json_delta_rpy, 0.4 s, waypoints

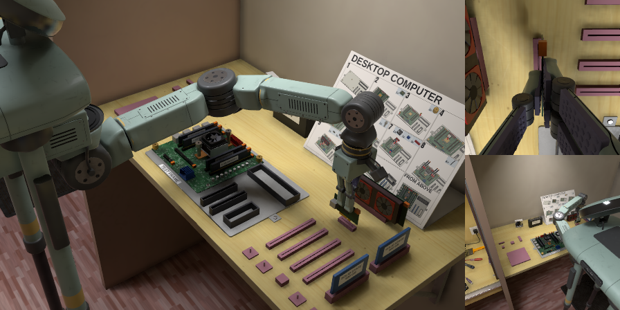R 706 -376 927, 0 0 -100, -100 1 0, 1. Base. Camera -71 -976 1761, 48 65 -60, 80 -59 0

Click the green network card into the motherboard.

{"arm": {"position": {"x": -56.0, "y": 120.2, "z": 32.8}, "rotation": {"roll": 0.0, "pitch": 0.1, "yaw": 0.1}}, "base": {"forward": 0.0, "left": 0.1, "turn_left": 0.0}}
